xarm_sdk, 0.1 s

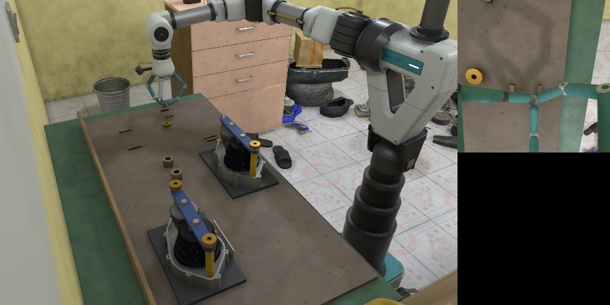R 462 -626 869, 0 0 -100, -54 -84 0, 13, tips 0 -12 167, 11 6 167, -12 7 167. Base. Camera 912 560 1563, -42 -70 -57, -86 51 1
arm.set_servo_cartesian([461.7, -626.4, 868.5, -179.8, -0.2, -32.8])
arm.set_gripper_position(64)
arm.move_thumb(0.0, -12.2, 166.7)
arm.move_index(11.0, 6.1, 166.8)
arm.move_middle(-12.2, 7.3, 167.2)
base.move(0.0, 0.0, 0.0)

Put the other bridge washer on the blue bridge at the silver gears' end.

arm.set_servo_cartesian([454.6, -580.3, 895.2, -179.8, -0.1, -28.1])
arm.set_gripper_position(0)
arm.move_thumb(0.0, -5.8, 163.2)
arm.move_index(2.5, 1.6, 162.3)
arm.move_middle(-3.7, 1.8, 162.7)
